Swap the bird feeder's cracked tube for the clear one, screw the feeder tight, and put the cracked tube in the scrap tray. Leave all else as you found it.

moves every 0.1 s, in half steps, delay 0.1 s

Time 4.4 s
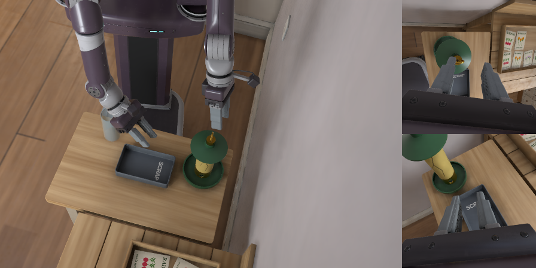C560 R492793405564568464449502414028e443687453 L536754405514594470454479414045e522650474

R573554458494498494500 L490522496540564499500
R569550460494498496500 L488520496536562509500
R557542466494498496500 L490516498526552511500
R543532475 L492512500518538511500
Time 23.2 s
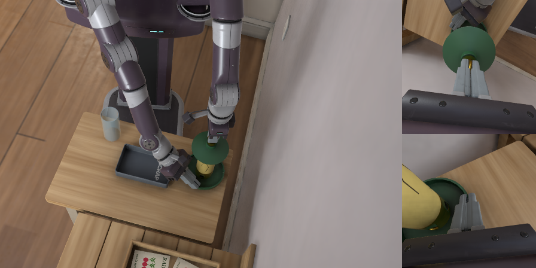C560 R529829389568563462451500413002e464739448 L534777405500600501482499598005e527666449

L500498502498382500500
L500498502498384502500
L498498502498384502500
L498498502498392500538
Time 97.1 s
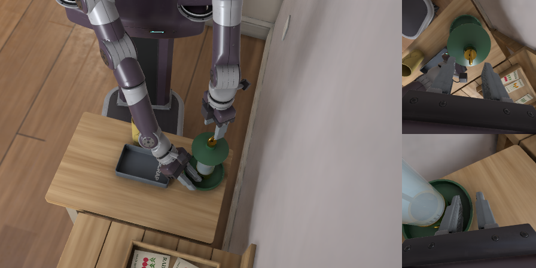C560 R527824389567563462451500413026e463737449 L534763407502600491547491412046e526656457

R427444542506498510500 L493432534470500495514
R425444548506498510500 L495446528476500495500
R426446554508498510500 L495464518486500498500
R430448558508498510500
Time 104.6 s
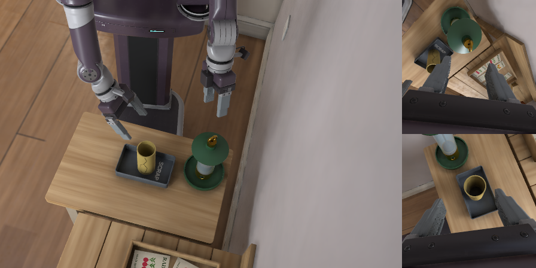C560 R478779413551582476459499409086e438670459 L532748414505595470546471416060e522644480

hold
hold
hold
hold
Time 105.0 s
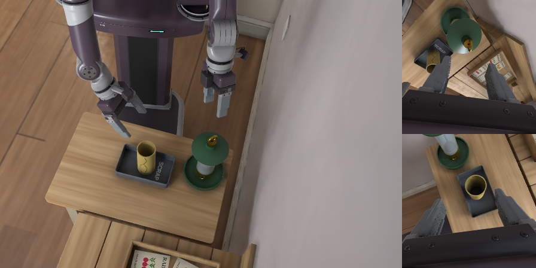C560 R478778413551582477459500409086e438669459 L532748414505595470546471416060e522644480

R500496502
hold
hold
hold
hold
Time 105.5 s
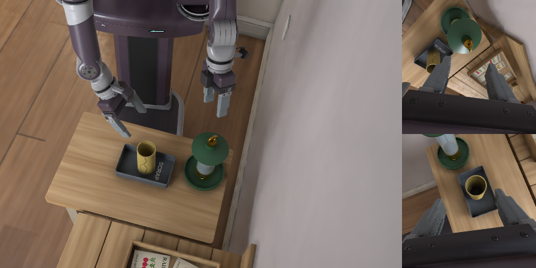C560 R478778413552582477459500409086e438669459 L532748414505595470546471416060e522644480

hold
hold
hold
hold
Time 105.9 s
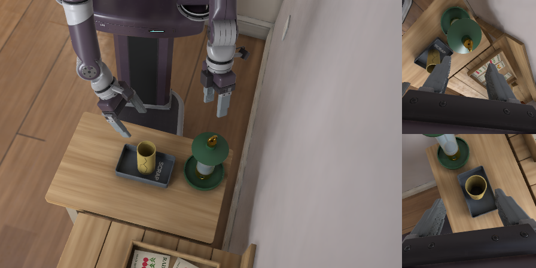C560 R478777414552582477459500409086e438669459 L532748414505595470546471416060e522644480

hold
hold
hold
hold
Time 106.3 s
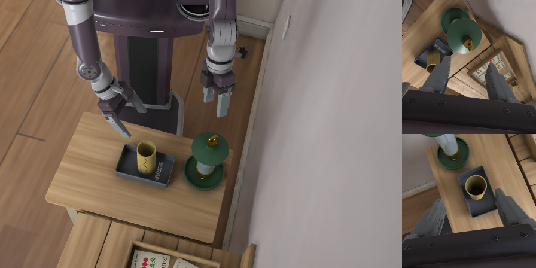C560 R478777414552582477459500409086e438669459 L532748414505595470546471416060e522644480

done
